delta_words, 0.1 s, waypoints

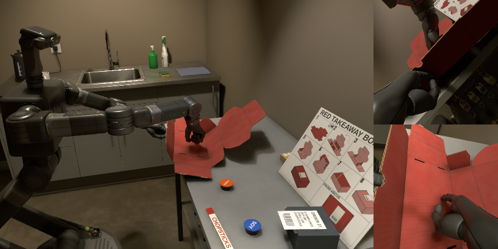R -11 643 1216, -26 95 -20, 48 31 82, 0, tips 32 78 94, 21 128 112, 5 40 64, -10 38 59, -22 37 54. L -141 652 1311, 37 92 15, -93 37 1, 0, tips 33 -78 94, 27 -98 125, 5 -40 64, -10 -37 59, -22 -37 54. Base. Camera 1530, -1 40 92, 100 3 0

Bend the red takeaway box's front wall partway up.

R left 9 down 12 near 4 tipnear 3 ccw 2 tipleft 2t500500500i509470513m500499500r499500500l500500500 L right 4 up 1 away 2 ccw 1t500500501i503477491m500500502r500500499l500500500 B500500500
